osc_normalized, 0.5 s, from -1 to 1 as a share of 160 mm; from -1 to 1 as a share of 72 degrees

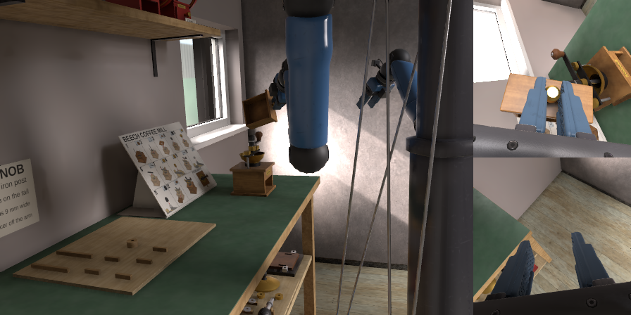R 621 -292 1099, 70 12 -71, 17 -99 0, 46. L 552 106 1133, 86 -7 -50, -50 7 -87, 17. Base. Camera -801 658 1219, 94 -28 -18, -29 -95 -6

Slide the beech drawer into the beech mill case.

[0.000, 0.000, 0.000, 0.000, 0.000, 0.000, 0.02, -0.206, -0.473, -0.547, 0.148, 0.146, -0.103, 1.00, 0.000, 0.000, 0.000]
